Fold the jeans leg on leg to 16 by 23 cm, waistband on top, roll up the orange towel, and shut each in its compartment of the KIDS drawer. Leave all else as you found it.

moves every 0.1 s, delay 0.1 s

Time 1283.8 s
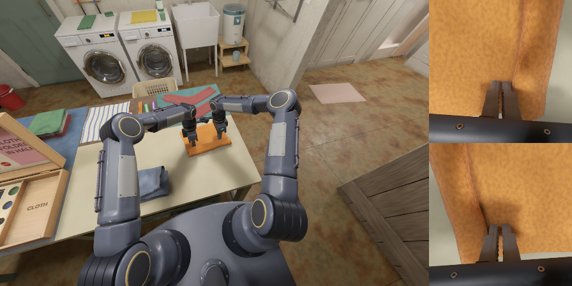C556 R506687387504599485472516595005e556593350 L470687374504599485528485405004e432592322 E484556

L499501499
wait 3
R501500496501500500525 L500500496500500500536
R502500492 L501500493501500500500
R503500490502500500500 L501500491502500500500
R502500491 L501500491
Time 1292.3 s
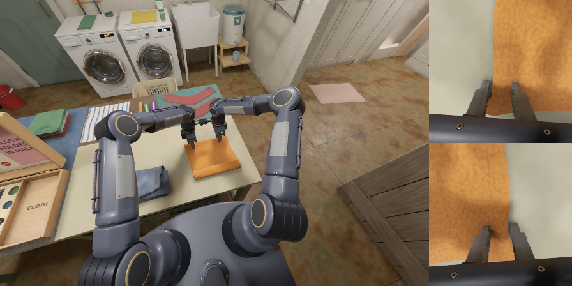C556 R504688385503600491472509596028e558590349 L468688374502600492528491404029e432589321 E484556

R500502499500500500497 L499501499500500500497
hold
R500502499500500500497 L499502499501500500497
R500501499501500500500
R500501499501500500497 L499502499500500500497
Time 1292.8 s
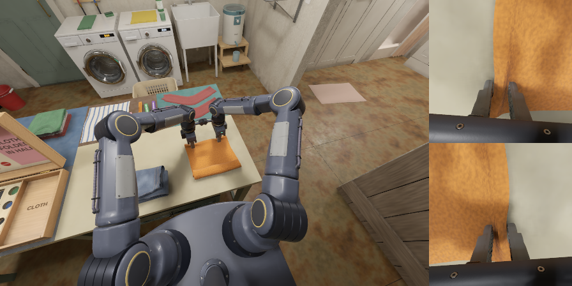C556 R504688385503600491472509596020e558590349 L468688374503600492528491404021e431589321 E484556

hold
R500502500500500500497 L499502499500500500497
hold
R500501499501500500497 L499502499501500500497
hold
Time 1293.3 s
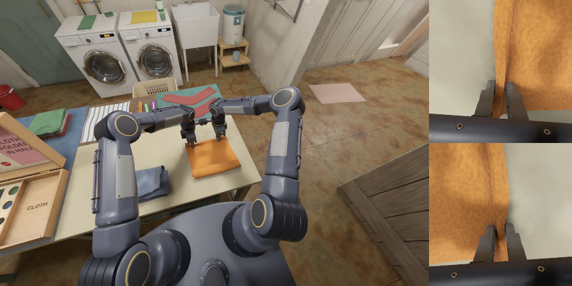C556 R504688385502600491472509596015e558590349 L468688374503600491528491404016e431589321 E484556

R500502499501500500497 L499501500500499501497
R500502500500500500500
R500501500500500500497 L499502499501500500497
hold
hold
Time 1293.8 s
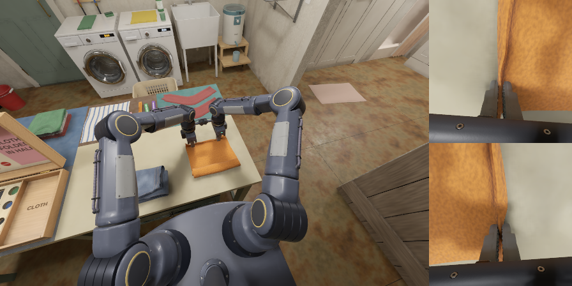C556 R504688385502600491472509596005e558590349 L468688374503600492528491404006e431589321 E484556

R501502499
hold
R500501499500500500508
hold
R500502499
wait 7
R501501499
hold
hold
hold
R500502499501500500505 L499501499500500500497
R500501499
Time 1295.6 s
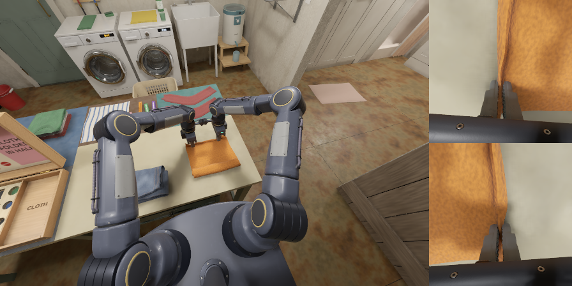C556 R504688384502600492472509596005e558590349 L468688374503600492528492404006e431588321 E484556

hold
L499501499500500501505
L499501499500500501505
hold
hold
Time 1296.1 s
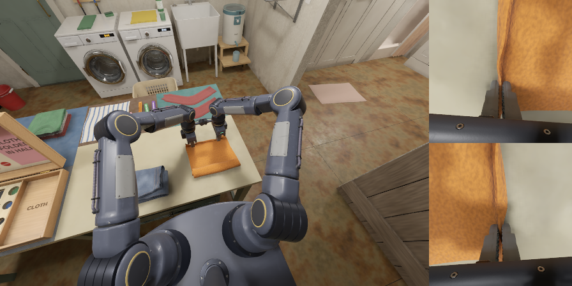C556 R504688384502600492472508596005e558590349 L468688374503600492528491404005e432588321 E484556

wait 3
R501496499 L499497498501500500500
R501492499501500500500 L499492497502500500500
R501486497503500500500 L499486496503500501500
R501483494504500500500 L500482494504501502500
R502481492505500501500 L502481491504501502500
R503482490505500501500 L503483489504500501500
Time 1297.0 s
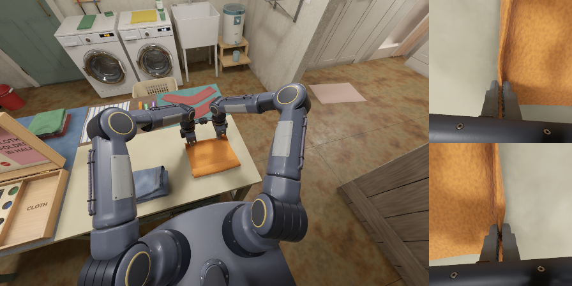C556 R505683383502600495472505596005e559585346 L468683373502600496528496404005e431583318 E484556

R504484488505500501500 L503485488505500501500
R505485486504500501500 L504485486505500502500
R505487485504500501500 L504487485504500502500
R505489486504500501500 L504489485504500501500
R505490485504500501500 L504490484503500501500
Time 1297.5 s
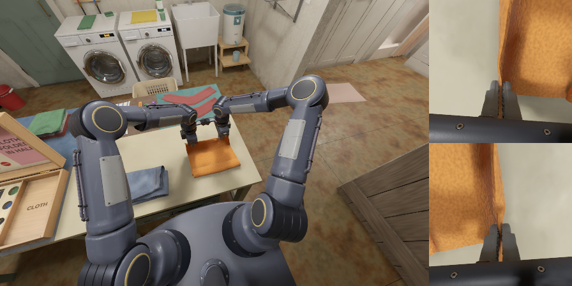C556 R507675377499600504472496596005e564575340 L470675366499600504528504404005e431571313 E484556

R506491483503500501500 L505491483503500501500
R506492482503500501500 L505492482503500501500
R506492482e508489489 L505492482503500501500
R506493481502500500500e507490489 L505493481503500501500
R506494481503500500500 L506494481503500501500
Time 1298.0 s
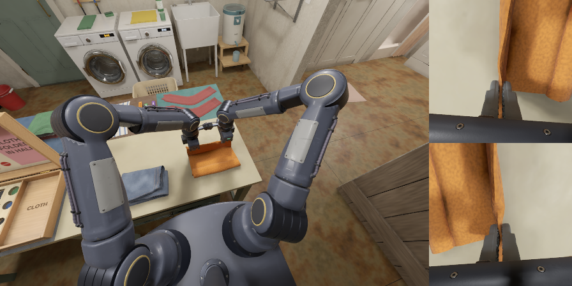C556 R510670369497600509472490596005e568567333 L473670358498599510528510404005e433563307 E484556

R505496481503500501500 L506496481
R506498481 L505498481502500501500
R506500481501500500500 L505500481
R506500480 L506500480
R506500480 L506500480
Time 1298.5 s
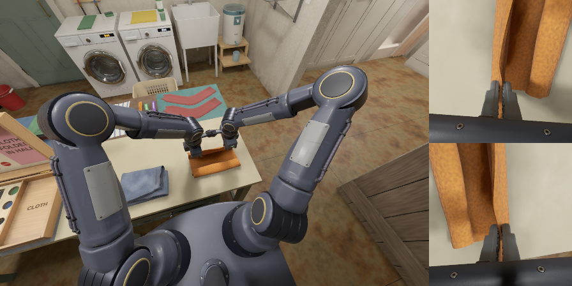C556 R513669359496599513473487595005e570561326 L476669348496599514527514405005e436557302 E484556

R506501481 L506501481
R506502480 L506502480
R506502480 L506502480
R506502480 L506502480
R506502481 L505503481499500500500
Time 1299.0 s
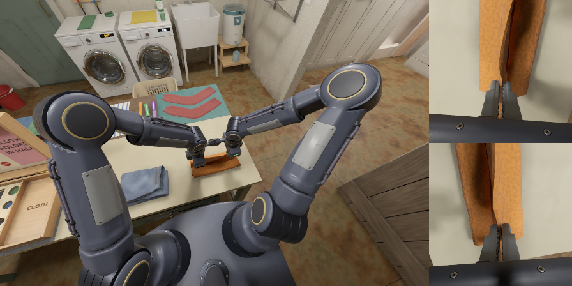C556 R516670349497599513473486595005e571557322 L480670338496599514527514405005e440554299 E484556

R506504481499500500500 L505504481
R506505481e503501498 L506505481499500499500
R506506482499500499500 L505506481499500499500
R506507481498500499500 L505507481498500500500
R505507481 L505508481498500500500
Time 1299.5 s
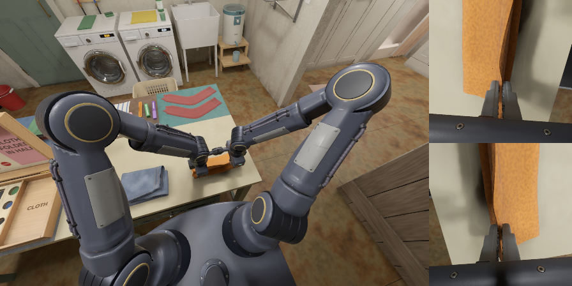C556 R520672339497599512473488595005e572556320 L483672328497599512528512405005e443552297 E484556

R506507482498500499500 L505508482
R505507482498500499500 L505507482498500499500
R505508482498500499500 L505507482
R504506485 L504507484498500499500
R503504489499500500500 L503505489
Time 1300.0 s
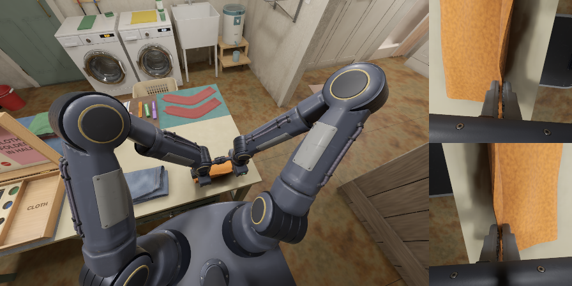C556 R523677330498600508472492596005e571556321 L486677319498600508528508404005e448553297 E484556

R501502494 L501502494499500500500
hold
hold
R500499499
hold
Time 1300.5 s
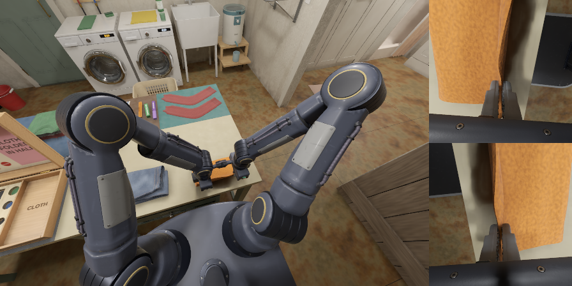C556 R524678327498600507473493596005e571557321 L487678316498600506528507404005e449553298 E484556

L499499499
R500494500 L499494500
R499487501500500499500 L499487501
R498480503 L499480503
R497477506 L498476505
R497476508499499500500 L497476509
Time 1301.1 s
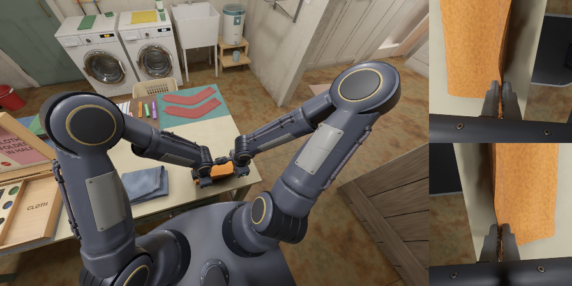C556 R523672328499600507472493596005e572553316 L487672318498600507528507404005e446551296 E484556

R496477510 L496477511499500500500
R495478513498500499500 L495478514498500499500
R493479517497500499500 L494478517497500499500
R493482519496500499500 L493482519496500499500
R493486520496500499500 L493486520497500499500
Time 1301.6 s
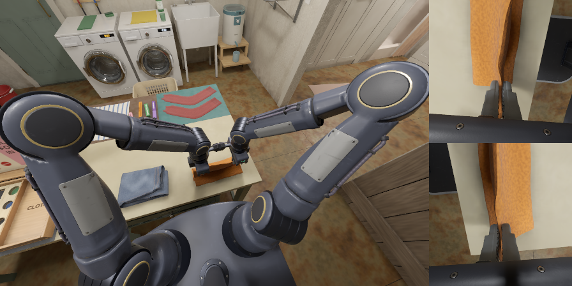C556 R521660336500600503472497596005e573549309 L484660326499600503528503404005e436549293 E484556

R493492521497500499500 L493492520497500499500
R493495522497500499500e500513520 L493496522497500499500
R493498522497500499500e499515522 L492498523497500499500
R492499523498500499500e497515522 L492499523497500499500
R492499524498500499500 L492499523497500499500
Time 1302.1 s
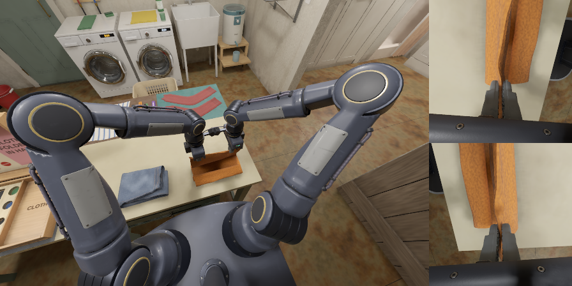C556 R517657348501600496472504596005e573554317 L481657338501600497528497404005e431553296 E484556

R492499524497500499500 L492499524497500499500
R492499524497500499500 L492499525497500499500
R491499525498500499500 L491499525
R491500527498500499500 L491500526498500500500
R491502528498500499500 L491502528498500500500e498520517
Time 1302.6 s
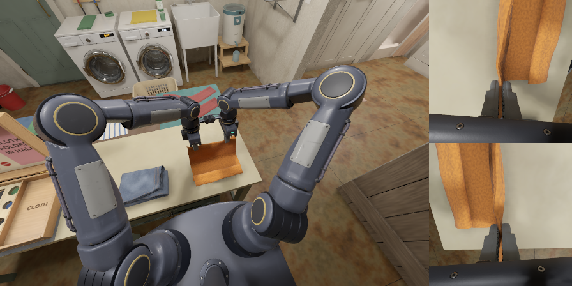C556 R513657362503600491472509596005e570562327 L476657351503600492527492404005e430560303 E484556

R490503530 L490503530498500499500
R490503530499500499500 L489503530
R491503528499500499500 L491503528499500500500
R492503524499500500500 L492503524499500500500
R495502517499500500500 L495502516
